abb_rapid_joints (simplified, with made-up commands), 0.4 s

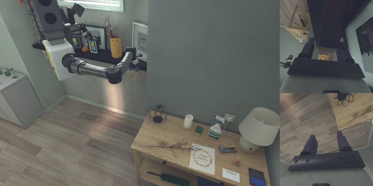R joints 92 64 -85 106 -93 94 20, 509 -367 607, 10 -4 -99, 37 -92 7, 58. L joints 87 86 -86 79 -62 77 114, 463 606 585, 29 -43 -86, 83 56 0, 66. Torso joints 674. Base. Camera -175 -1508 1380, 43 66 -62, 84 -55 0
T_ROB_R: MoveAbsJ [92.4,63.8,-85.3,106.3,-92.5,93.7,20.1], v10, fine, tool0;
T_ROB_R: g_MoveTo 58.0;
T_ROB_L: MoveAbsJ [86.6,86.4,-85.9,79.0,-62.2,77.2,113.6], v10, fine, tool0;
T_ROB_L: g_MoveTo 65.7;
Set_torso [674.5];
Set_base [0.0,0.0,0.0];

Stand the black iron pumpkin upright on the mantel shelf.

T_ROB_R: MoveAbsJ [87.1,67.6,-89.8,107.1,-99.8,89.5,28.8], v200, fine, tool0;
T_ROB_R: g_MoveTo 40.0;
T_ROB_L: MoveAbsJ [89.4,88.8,-82.3,81.0,-63.6,83.0,113.3], v150, fine, tool0;
T_ROB_L: g_MoveTo 39.7;
Set_torso [675.4];
Set_base [-0.1,0.1,0.0];
